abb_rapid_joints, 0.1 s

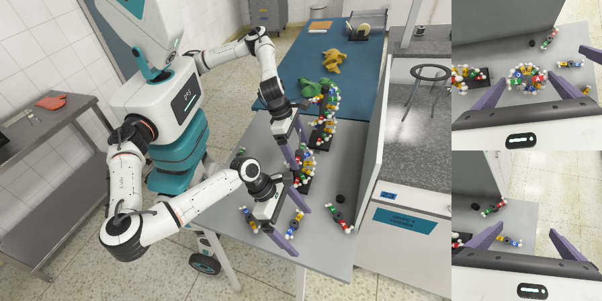R joints 90 60 -96 113 -122 72 70, 552 -292 112, 52 -9 -85, -17 -99 0, 128. L joints 104 8 -100 85 -93 76 69, 528 -33 158, 32 -5 -95, -17 -99 0, 116. Torso joints 384. Base. Camera 575 -639 780, -34 65 -68, 94 29 -20
T_ROB_R: MoveAbsJ [90.4,59.7,-95.7,113.3,-121.9,71.8,69.6], vmax, fine, tool0;
T_ROB_R: g_MoveTo 127.6;
T_ROB_L: MoveAbsJ [104.3,8.0,-100.0,85.4,-93.0,76.2,69.0], vmax, fine, tool0;
T_ROB_L: g_MoveTo 115.6;
Set_torso [384.0];
Set_base [0.0,0.0,0.0];

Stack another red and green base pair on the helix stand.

T_ROB_L: MoveAbsJ [104.3,8.0,-100.0,85.3,-93.0,76.2,68.9], vmax, fine, tool0;
T_ROB_L: g_MoveTo 127.6;
Set_base [-0.2,0.0,0.0];
